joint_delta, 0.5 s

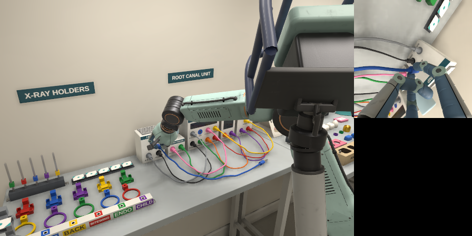R joints -35 10 81 -36 50 49, 591 252 106, 61 -1 -79, 79 -1 61, 19, tips 0 28 102, 12 1 145, -12 2 145. Torso joints 20. Base. Camera -197 583 553, 83 -44 -36, -47 -88 -2

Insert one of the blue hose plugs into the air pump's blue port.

R507517502487471509485t500500500i480497489m519497490
